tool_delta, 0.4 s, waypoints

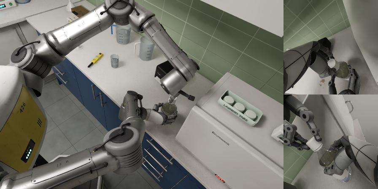R 210 752 509, 64 34 69, 73 0 -68, 66, tips 12 9 134, 25 91 135, 6 91 135, -11 90 131. L 213 662 516, 0 100 1, -42 0 -91, 28, tips 15 -26 134, 27 -71 136, 7 -70 135, -11 -47 60. Camera 874, 7 78 62, 100 -9 0

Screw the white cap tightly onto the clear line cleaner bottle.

R500499500500500500485t499537493i498479497m500487498r500494499 L501501503500501594485t503464487i496521493m499515494r500501500
